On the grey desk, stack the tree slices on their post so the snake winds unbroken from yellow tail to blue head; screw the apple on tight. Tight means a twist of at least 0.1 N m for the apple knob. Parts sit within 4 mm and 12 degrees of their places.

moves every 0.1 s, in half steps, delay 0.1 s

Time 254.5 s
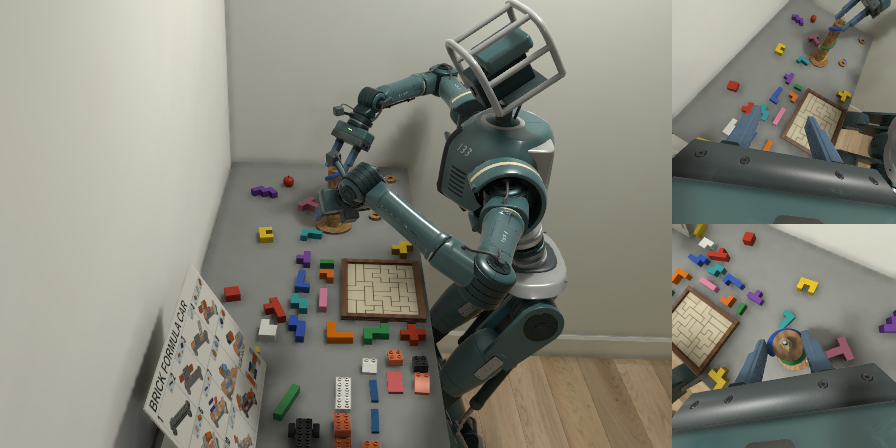C530 R506740736458579456428500570048e585698811 L505710622477571566595500533062e576699546

hold
R500502500500502498516
hold
R500500500500500500500
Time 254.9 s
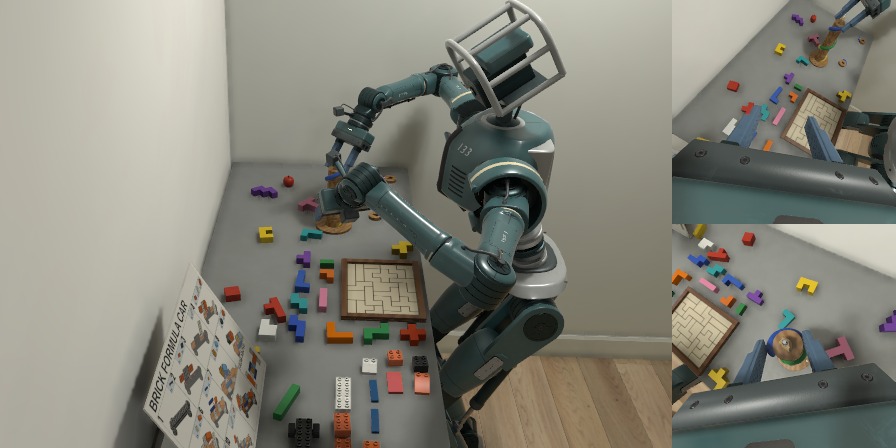C530 R506740736457579456429500570055e585698811 L505710622477571566595500533062e576699546

hold
R501498502
R510486510502496499500
R520472521503492497500
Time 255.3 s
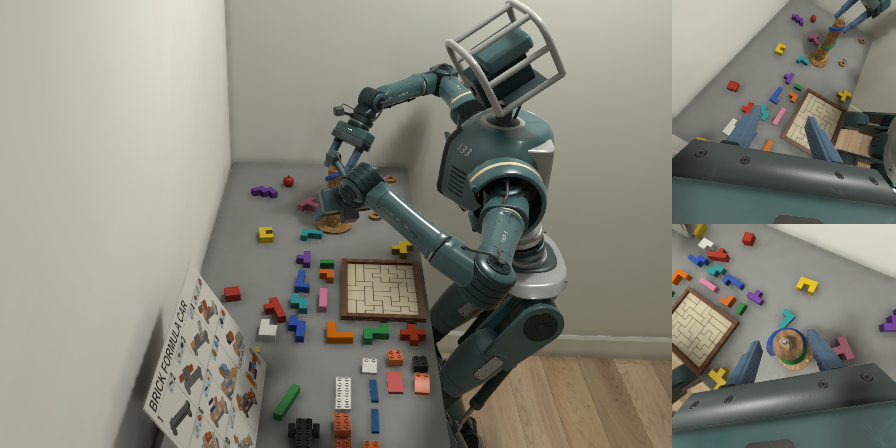C530 R507740736458579456428500570064e585698811 L505710622477571566595500533062e576699546

R527470533505482495500
R530480538510472492489
R527500533512468491500
R522522530515468489500
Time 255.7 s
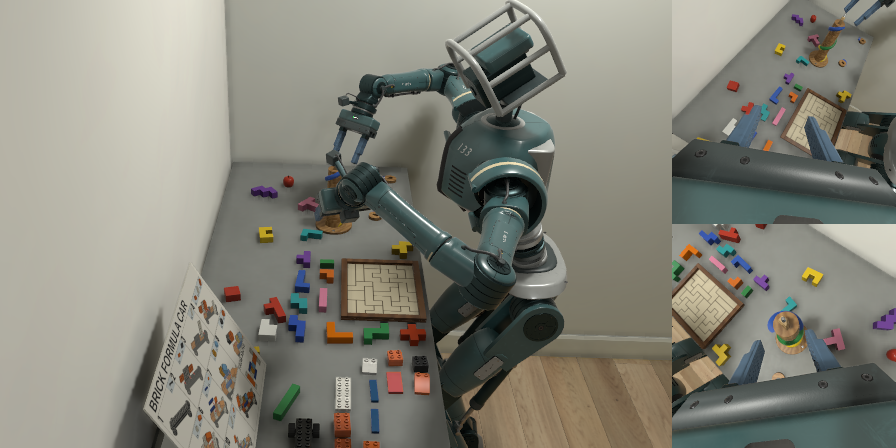C530 R513734743469584455418500557054e590698812 L505709622477571566595500533062e576699546

R522540528517470490500
R525554524518470492500
R532566522520470492500
R539572517520472492500
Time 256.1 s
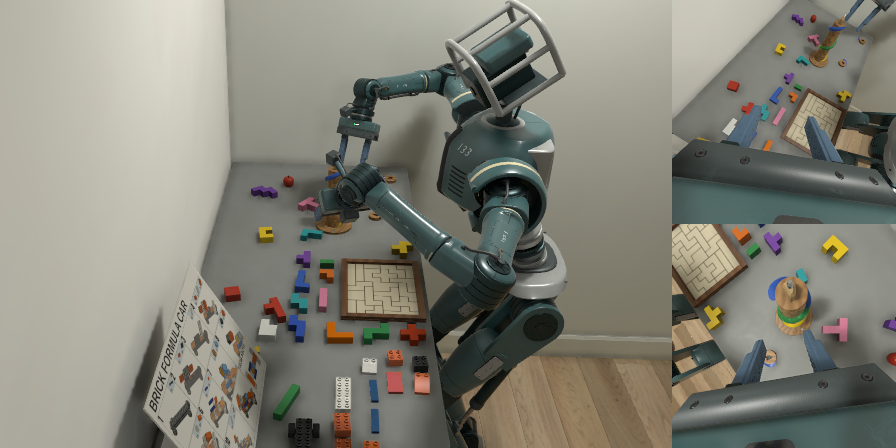C530 R518744749485591461407500537053e589698812 L505710622477571566595500533062e576699546

R549578511522472495500
R556584507522472495500
R560584499519472496500
R558580497519472498500
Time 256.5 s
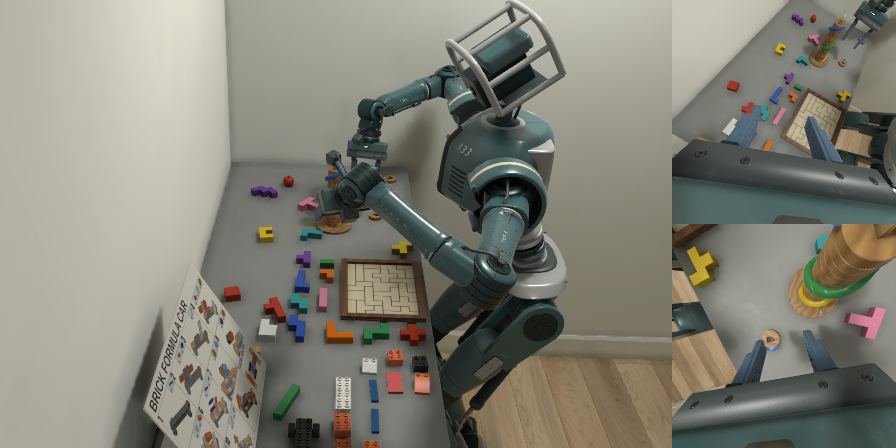C530 R529762751496596473401501516053e590700812 L505710622477571566595500533062e576699546

R544564496515476499500
R524544495511482498500
R511524498
hold
